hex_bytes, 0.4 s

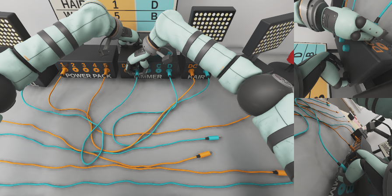R -36 369 397, 0 100 2, -100 0 3, 0, tips 18 30 89, 16 48 91, 5 37 53. L -67 318 511, -14 82 56, -97 1 -25, 8, tips 14 -25 90, 14 -55 92, 5 -36 62. Base. Head 0 34. Camera 1204, 0 79 62, 100 0 0

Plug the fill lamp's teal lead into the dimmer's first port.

8448187F97FF7EE7E7FFF8067088847D18E18AA8008008007C98077A9800800800D2F80482A7FE7FF7EE7FE800800800800800800800800
